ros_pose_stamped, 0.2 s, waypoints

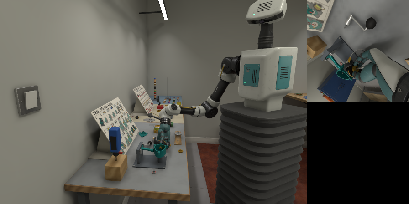R 473 -201 870, 40 91 -7, 14 -14 -98, 17, tips 14 30 124, 24 62 125, 6 63 125, -9 40 61, -21 40 55. Base. Camera 852 628 1300, -37 -91 -21, -92 38 -2
pose: {position: {x: 0.4734, y: -0.2010, z: 0.8701}, orientation: {x: -0.726, y: 0.084, z: -0.203, w: 0.651}}
gripper: {position: 0.0174}
thumb: {thumb_x: 0.0140, thumb_y: 0.0301, thumb_z: 0.1241}
index: {index_x: 0.0243, index_y: 0.0619, index_z: 0.1249}
middle: {middle_x: 0.0057, middle_y: 0.0631, middle_z: 0.1250}
ring: {ring_x: -0.0094, ring_y: 0.0403, ring_z: 0.0613}
little: {little_x: -0.0208, little_y: 0.0402, little_z: 0.0552}
base: {forward: 0.0000, left: 0.0000, turn_left: 0.000}

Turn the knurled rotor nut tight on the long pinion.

pose: {position: {x: 0.4731, y: -0.2011, z: 0.8687}, orientation: {x: -0.660, y: 0.252, z: -0.018, w: 0.707}}
gripper: {position: 0.0029}
thumb: {thumb_x: 0.0167, thumb_y: 0.0478, thumb_z: 0.1188}
index: {index_x: 0.0227, index_y: 0.0545, index_z: 0.1224}
middle: {middle_x: 0.0058, middle_y: 0.0547, middle_z: 0.1213}
ring: {ring_x: -0.0104, ring_y: 0.0404, ring_z: 0.0587}
little: {little_x: -0.0208, little_y: 0.0399, little_z: 0.0540}
base: {forward: 0.0000, left: -0.0001, turn_left: 0.000}
